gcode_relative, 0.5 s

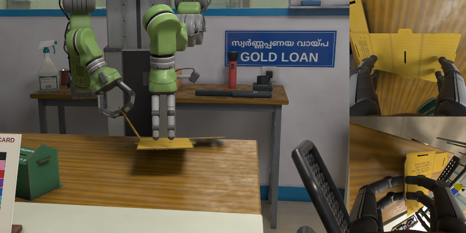R 459 -12 89, 26 52 -81, -16 86 49, 0, tips 18 -12 129, 18 2 128, -18 2 127, -18 -13 128. L 654 100 112, -10 0 -99, 99 0 -10, 126, tips 18 74 147, 18 -74 146, -18 -74 147, -18 74 146. Base. Camera 1882 120 442, -97 1 -25, 1 100 -1

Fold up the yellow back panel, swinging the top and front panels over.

T1 G91 G1 X-4.4 Y-0.2 Z0.9 A0.2 B-2.0 C0.0 S0.0
T2 G91 G1 X47.2 Y2.6 Z3.3 A-0.2 B-10.6 C1.3 S126.1
